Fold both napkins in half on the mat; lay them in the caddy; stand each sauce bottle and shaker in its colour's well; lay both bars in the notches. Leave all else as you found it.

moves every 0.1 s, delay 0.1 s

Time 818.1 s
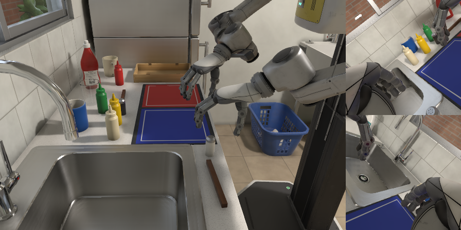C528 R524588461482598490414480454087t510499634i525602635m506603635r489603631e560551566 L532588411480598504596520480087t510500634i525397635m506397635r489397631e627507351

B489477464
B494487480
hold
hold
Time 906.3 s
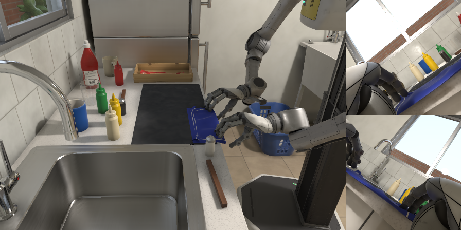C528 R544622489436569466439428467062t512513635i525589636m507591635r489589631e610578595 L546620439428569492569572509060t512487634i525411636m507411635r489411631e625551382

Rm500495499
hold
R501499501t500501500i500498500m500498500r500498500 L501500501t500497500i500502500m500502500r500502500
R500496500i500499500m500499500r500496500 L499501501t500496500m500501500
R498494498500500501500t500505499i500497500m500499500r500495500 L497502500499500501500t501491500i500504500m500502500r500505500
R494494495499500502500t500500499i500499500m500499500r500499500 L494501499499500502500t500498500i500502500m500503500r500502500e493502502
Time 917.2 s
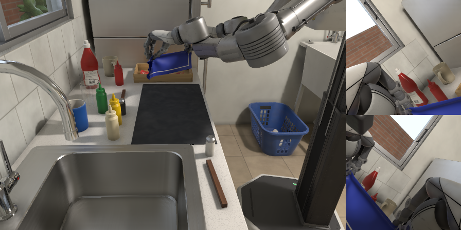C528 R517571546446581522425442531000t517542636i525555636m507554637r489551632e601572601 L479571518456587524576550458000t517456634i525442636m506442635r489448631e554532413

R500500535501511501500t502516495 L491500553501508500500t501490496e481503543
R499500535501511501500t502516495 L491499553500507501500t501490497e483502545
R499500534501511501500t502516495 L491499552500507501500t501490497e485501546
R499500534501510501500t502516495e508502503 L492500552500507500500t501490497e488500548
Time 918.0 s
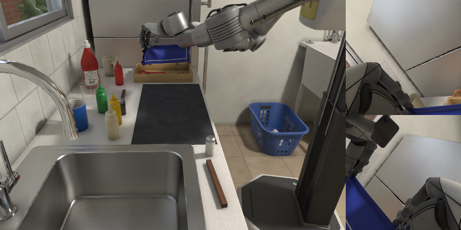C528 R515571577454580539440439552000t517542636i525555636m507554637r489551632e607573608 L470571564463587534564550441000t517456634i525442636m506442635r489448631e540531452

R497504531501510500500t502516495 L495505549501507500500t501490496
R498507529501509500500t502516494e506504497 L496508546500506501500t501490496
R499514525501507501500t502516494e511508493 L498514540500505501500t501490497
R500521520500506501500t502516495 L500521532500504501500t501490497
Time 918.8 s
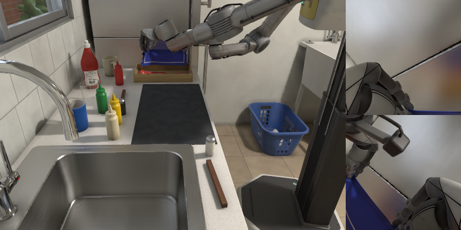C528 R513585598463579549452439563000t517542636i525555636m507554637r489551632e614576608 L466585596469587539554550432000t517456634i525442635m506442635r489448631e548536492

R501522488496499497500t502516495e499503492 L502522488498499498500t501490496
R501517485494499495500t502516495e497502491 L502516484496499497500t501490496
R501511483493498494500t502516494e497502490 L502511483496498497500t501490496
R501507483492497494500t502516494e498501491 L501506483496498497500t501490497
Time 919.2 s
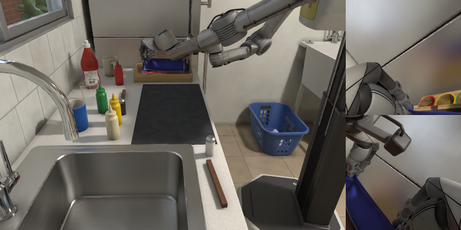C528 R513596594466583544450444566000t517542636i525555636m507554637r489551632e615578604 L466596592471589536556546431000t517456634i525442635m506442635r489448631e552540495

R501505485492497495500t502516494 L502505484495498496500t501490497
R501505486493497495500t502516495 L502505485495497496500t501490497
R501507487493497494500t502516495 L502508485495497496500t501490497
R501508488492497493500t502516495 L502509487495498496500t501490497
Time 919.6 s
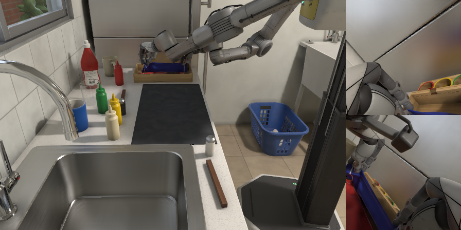C528 R513599587472590533443456569000t517542635i525555636m507554637r489551632e615579601 L466599586475592529561538431000t517456634i525442635m506442635r489448631e547536489

R501509489492498494500t502516495 L501510488495499496500t501490497
R500510491493498494500t502516495 L501510490495499495500t501490496
R500512491493499494500t502516495e494499497 L502512490495499495500t501490496
R501513491494499494500t502516494e492497500 L502512490496499497500t501490496
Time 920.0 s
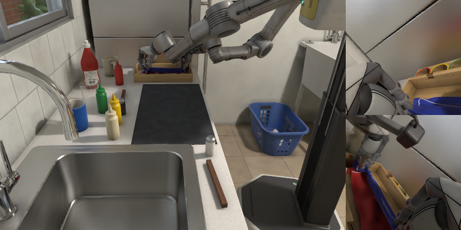C528 R513604582480596522436471571000t517543635i525555636m507554637r489551632e614580598 L466605581480596522565529430000t517456634i525442636m506442635r489448631e544531489

R501513491495499496500t502516494e494498498 L501512489496500498500t501490497
R501511491497500498500t502515495m499494497e496499495 L502510490497500498500t501491497
R502506494t501508497i499496499m499499498r500505500 L503505493t500496498i499503498m500500499r500495501
R502501497500500499500t500499499i500506500m499507499r500509500 Lt499504500i500496500m500495500r500491500
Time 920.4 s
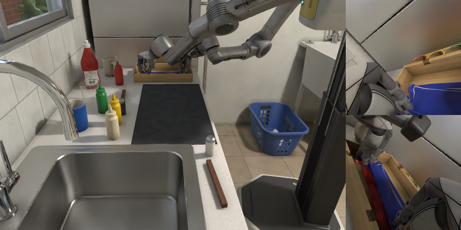C528 R513610578486598515434480573000t517542635i525555636m507554637r489551632e612579597 L466611577484597517566523429000t517456634i525443635m506442635r489448631e545529492

R502499499t499493499i500510500m499511499r500513500 Lt499508501i500492500m500492500r500487501
Rt499492500i500512500m500510499 Lt499508501i500492501r500491500
Ri500506499r500506500 Lr500494500
Lt500501500
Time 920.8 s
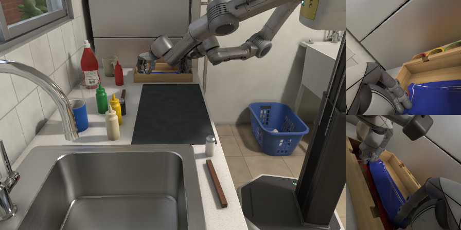C528 R513611578487598515434481573011t516537634i525565636m506564635r489564631e612579596 L466611576484597516567523429012t516463634i525436635m506435635r489436632e545530492

hold
L504498497
R502499498
R503499497 L505499496
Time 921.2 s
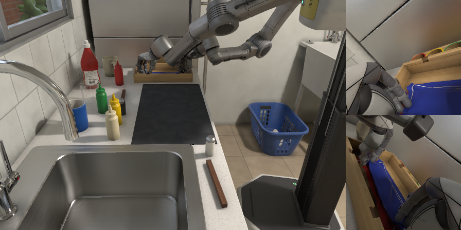C528 R513611578487598515434481573015t516535635i525566635m507566635r489566631e612579596 L466611576484597516566523429014t516464634i524434636m506434635r489433632e544530491

R503498497 L505498495
R502498497 L504497495
R502497498 L504497497
R502497499 L504497498
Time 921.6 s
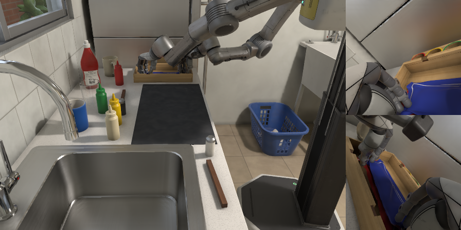C528 R514611577487598515434481573015t516535635i525566635m507566635r489566631e613579596 L467611575484597516566523429014t516464634i524434636m506434635r489433632e543529488

hold
L502498498
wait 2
R501499499
hold
R501499498 L503498497
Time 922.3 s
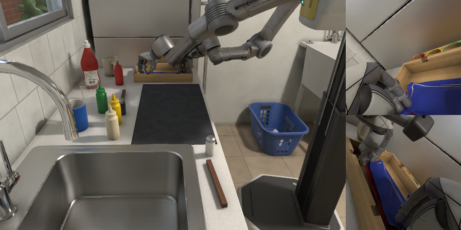C528 R514610577487598515434481573015t516535635i525566635m507566635r489566631e613579596 L467610575485597516566523429014t516464634i524434636m506434635r489433632e543529487

L503498496
hold
R501499499
hold
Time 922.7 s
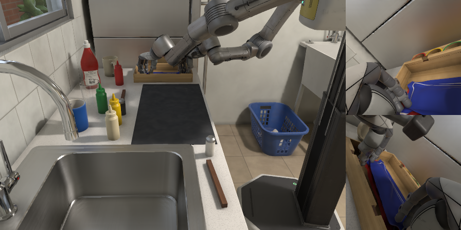C528 R514610576487598515434481573015t516535635i525566635m507566635r489566631e613579595 L467610574484597516566523429014t516464634i524434636m506434635r489433632e543529486

hold
R501487499 L503487499
R502473500 L503475499
R508463501500498501500 L502469497e486471491
R517461503501495501500 L503468495t500502500i500499500m500499500r500499500e486469491
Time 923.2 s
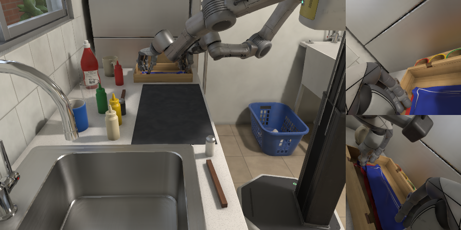C528 R515603576487598514434481573015t516535635i525566635m507566635r489566631e612579595 L468604575484597517567523429014t516464634i524434636m506434635r489433632e540525483

R533473509501490501500e522501527 L507472485500500499500t499505500i500495500m500495500r500495500
R547489514502485502500e543504539 L511479472499499499500t499508500i500492500m500492500r500492500
R554501515502484503500e556503542 L515487460498499498500t498510500i500490500m500490500r500490500
R554508513502485502500e560498540 L517492451498499497500t499509500i500491500m500491500r500491500
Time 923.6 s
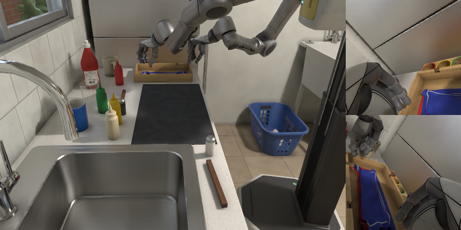C528 R530594581481597514423477560015t516535635i525566635m507566635r489566631e622580607 L470593566484598516567522430027t515471634i524428636m506428635r489427632e534513472

R552517511502487501500e560493535 L517495447498499497500
R548525509501490501500e558491530 L517496446498498497500
R544532507500493500500e553490522 L517496447498498497500
R541536505500494500500e548489515 L517496447498499497500
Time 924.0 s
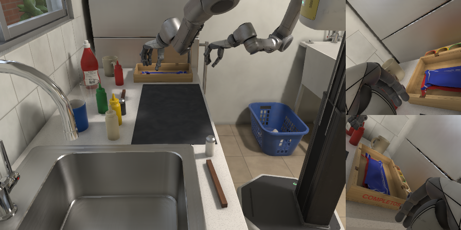C528 R551602586477596512414474545015t516535635i525566635m507566635r489566631e649578623 L478590544487598513570518431041t514478634i524421636m506420635r489420632e533506449

R540538505500495500500e545488512 L517496447498499496500
R539539505500496500500e541487509 L517496447498498496500
R539538504500496500500e536487507 L517496447497498497500
R539538504500496500500e533487506 L517496447497498497500
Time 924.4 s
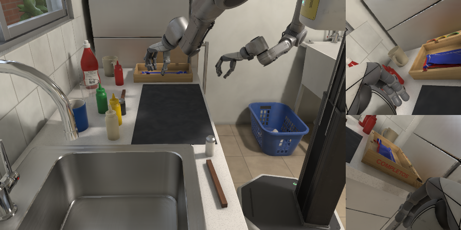C528 R568619589476596511411474538015t516535635i525566635m507566635r489566631e670573628 L486588521490599510572514433041t514478634i524421636m506420635r489420632e537500429

R539539505499496500500e530487505 L517496447498498497500
R538539505499496500500e527488504 L517496447498499497500
R538538505500496500500e523489502 L517495447498499497500
R539538505500496500500e520490501 L517495448497498497500
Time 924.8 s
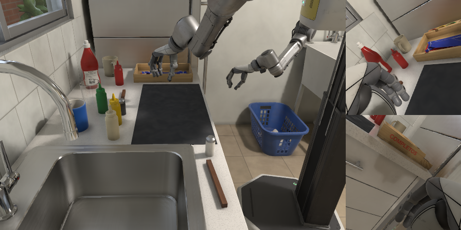C528 R585636591475596509409474533015t516535635i525566635m507566635r489566631e684567631 L493586498493600507574510434041t514478634i524421636m506420635r489420632e545494411

R539538505500495500500e517491500 L517496448497498497500
R538538504499495500500e513494499 L517496448498498497500
R538538505499496499500e509496499 L517496447498498497500
R538538505500496499500e504498500 L517496447498499497500
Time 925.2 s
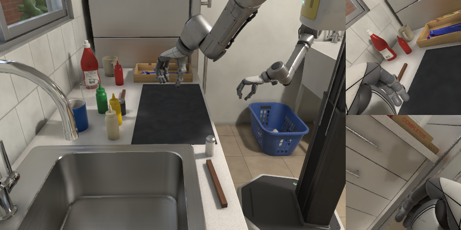C528 R602653593475596507407473526015t516535635i525566635m507566635r489566631e692563630 L501584476496600504577505436041t514478634i524421636m506420635r489420632e556486396

R539538505500496500500 L517496449498499497500
R538538505499496500500 L515496454498498498500
R537537505499496499500 L512497464498498498500
R533533505500496499500 L509498475
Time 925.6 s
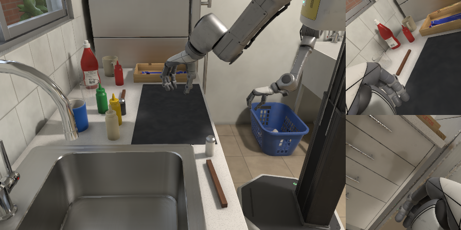C528 R618670595474596506406473521015t516535635i525566635m507566635r489566631e693563630 L508582455499600501579502438041t514478634i524421636m506420635r489420632e570480384

R526526504500497499500 L504499488499500499500
R518518503
R509509501
R503502500
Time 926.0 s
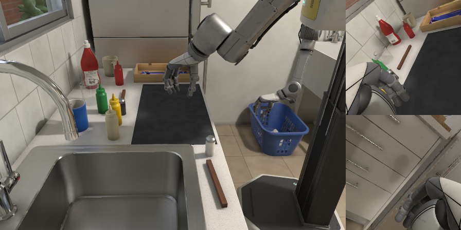C528 R629680596474596505405474517015t516535635i525566635m507566635r489566631e690566628 L509582450500600501579500438041t514478634i524421636m506420635r489420632e574477382

R501499500500499500500
hold
hold
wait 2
R500500501 L501499501
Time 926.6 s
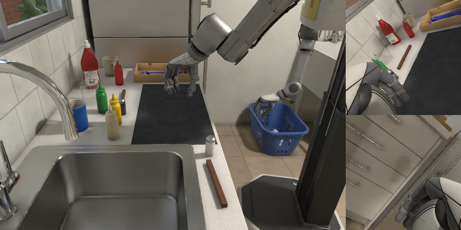C528 R629681596474597505405474516015t516535635i525566635m507566635r489566631e690566628 L509582450500600500579500438041t514478634i524421636m506420635r489420632e573477382

L500499502
R500500501
hold
hold
R501500500
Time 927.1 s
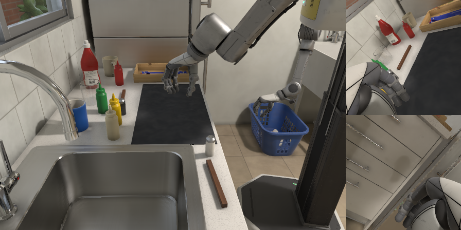C528 R628681597474597505405474516015t516535635i525566635m507566635r489566631e690566628 L509582451500600500579500438041t514478634i524421636m506420635r489420632e573477382

Lt500502500i500497500m500499500
Lt498510501i501488502m500493501r500509496
Lt496521501i501477501m500482501r499529480
Lt496527499i501477499m500474500r500536458
Lt497521497i500481497m500476499r501524453
Lr501506465
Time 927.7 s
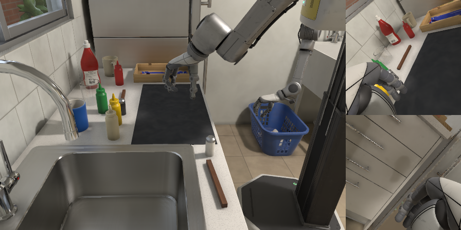C528 R628681596474597505405474516015t516535635i525566635m507566635r489566631e690566628 L509582451500600500579500438083t510499635i526398637m507402636r488450608e573477382

Lr501500486
Lt500502500r501500494
Lr500500497
B504498500
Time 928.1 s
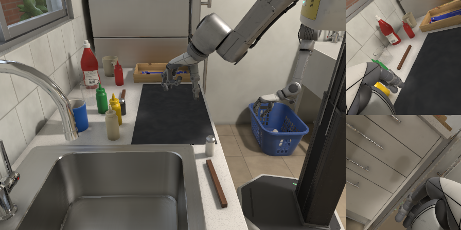C528 R628681596474597505405474516015t516535635i525566635m507566635r489566631e690566628 L509582451500600500579500438104t509510633i525388635m507388635r490457574e573477382

B514494500
B527489501
B539484501
B547480500
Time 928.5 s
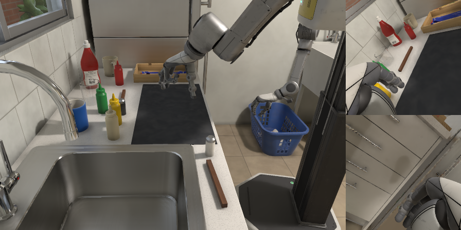C528 R624680599474596505405473516015t516535635i525566635m507566635r489566631e684566631 L505581453500600501579501438104t509510633i525388635m507388635r489457572e568477386

B552477500
B554477501
B552478501
B546480501
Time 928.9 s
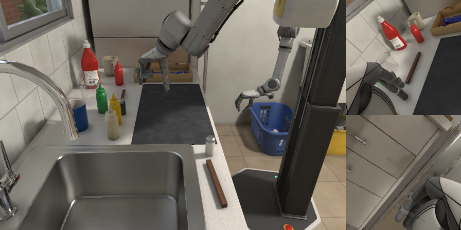C528 R602681613474597505405474516015t516535635i525566635m507566635r489566631e664566645 L483582467500600500579500438104t509510633i525388635m507388635r489457572e548477399

B538483501
B528488500
B515494500
hold
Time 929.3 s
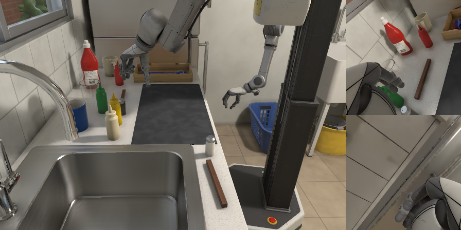C528 R587681624475597504405474516015t516535635i525566635m507566635r489566631e648566655 L467582477501600500579500439104t509510633i525388635m507388635r489457572e533477409

hold
hold
hold
hold
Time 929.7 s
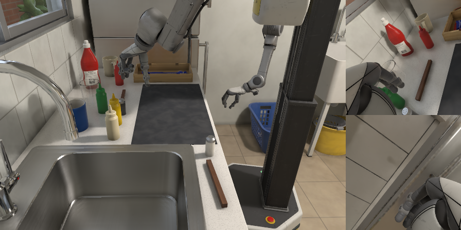C528 R587681624474596505405474516015t516535635i525566635m507566635r489566631e647566656 L468581477500600500579500439104t509510633i525388635m507388635r489457572e532477409

hold
hold
hold
hold
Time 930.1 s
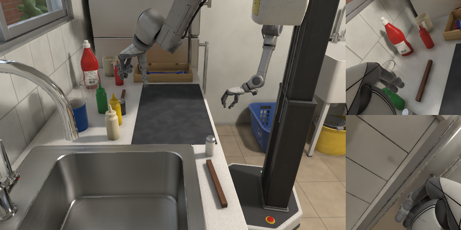C528 R586681624474597505405474516015t516535635i525566635m507566635r489566631e647566656 L466582478500600500579500439104t509510633i525388635m507388635r489457572e531477410

hold
L494502501500503500500t501496501i500506501m500503500
L487505502500507500500t501492501i500509501m500507500
L481507502500510500500t502490500i500511500m500510500
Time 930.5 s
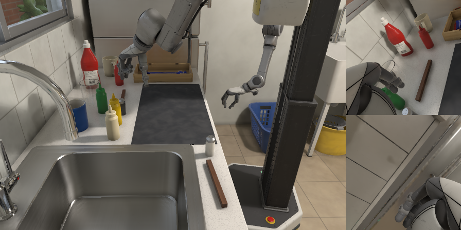C528 R586681624474597505405474516015t516535635i525566635m507566635r489566631e647566655 L466582477500600500578500437104t509509633i525390635m507388635r489457572e531477410

L478508502500512500500t502490500i500510500m500510500
L477508502500512501500t502490500i500510500m500510500
L478508502499511501500t502490500i500510500m500510500
L486510501499507500500t502490500i500510500m500511500
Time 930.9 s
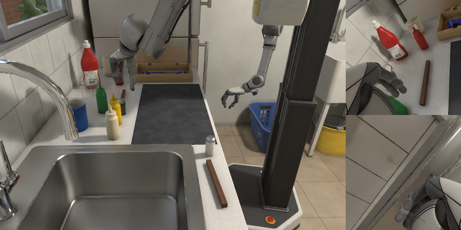C528 R586681624474597505405474516015t516535635i525566635m507566635r489566631e647566655 L456586478500600501566500425077t511496634i525404636m507401635r489457572e522478417

L494510501500504500500t502490500i500510500m500511500
L499506500t502489500i500505500m500511500
Li500505500m500505500
Lt500498500i500504500m500505500
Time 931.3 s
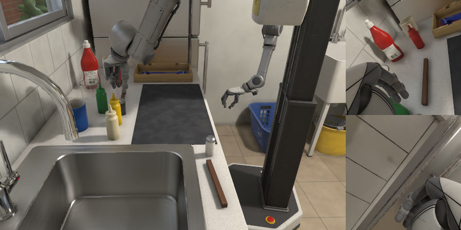C528 R586681624474597505405474516015t516535635i525566635m507566635r489566631e647566655 L452590478501600500560500420050t513483634i525416636m506416635r489457572e517481421

Lt500502500i500501500m500501500
L501501501t500491499i500505499m500506499r500499498
L500509501t500498500i500501500m500501500r500499500
L500518501t500493499i500505499m500504499r500500499
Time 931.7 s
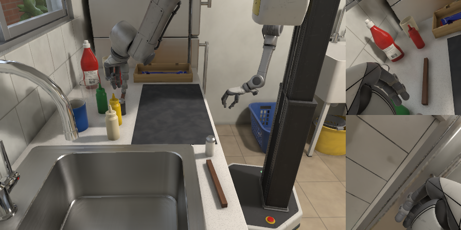C528 R586681624474597505405474516015t516535635i525566635m507566635r489566631e647566655 L452591478500600500560500420042t514479634i525420635m506420635r489457571e517481421

L501523501t499503500i500499500m500498500r500500501
L501524500
L501520500
L502514500
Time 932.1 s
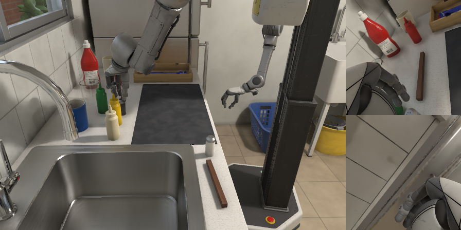C528 R586681624474597505405474516015t516535635i525566635m507566635r489566631e647566656 L451600479501600500560500420039t514477634i525421635m506421635r489456571e516490421

L502507500
hold
hold
Lt500499500i500501500m500501500
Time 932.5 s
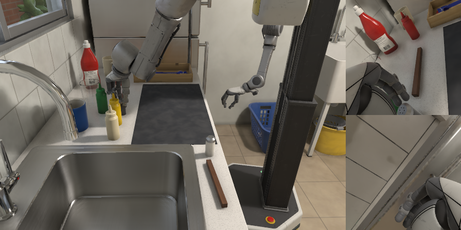C528 R586681624474597505405474516015t516535635i525566635m507566635r489566631e647566655 L452604479500600500560500420041t514478634i525421635m506420635r489456571e516494421

Lt501496500i500504500m500504500
hold
Li500504500m500504500
Lt500497500i500504500m500504500
Li500504500m500504500
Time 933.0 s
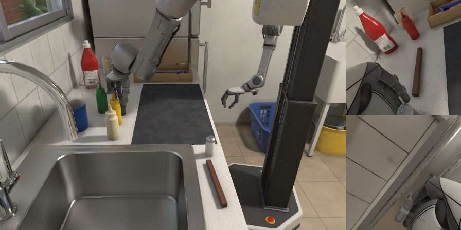C528 R586681624474597505405474516015t516535635i525566635m507566635r489566631e647566655 L452604478500600500560500420033t515474634i525425635m506424635r489456571e517494421

Lt500497500i500504500m500504500
Li500504500m500504500
Lt500497500i500504500m500504500
Li500504500m500504500
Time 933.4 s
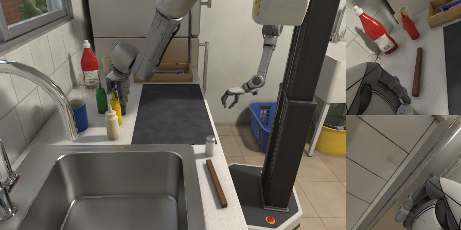C528 R586681624474597505405474516015t516535635i525566635m507566635r489566631e647566655 L452604478500600500560500420025t515471634i525430635m506430635r489456571e517494421

Lt500502500i500499500m500504500
Lt500496499i500501499m500501499
Lt501487497i499505498m500504498r500500497
Lt501483496i499507498m500504498
Lt501488497i499505499r500500497
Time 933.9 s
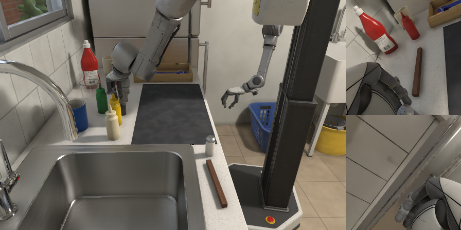C528 R586681624474597505405474516015t516535635i525566635m507566635r489566631e647566655 L452604478500600500560500420022t515470634i525432635m506432635r489456571e517494421

Lt501488497i499507499m500506498r500500497
Lt501487497i499507498r500500497
Lt501486496i499509497m500508497r500500497
Lt501485496r500499497
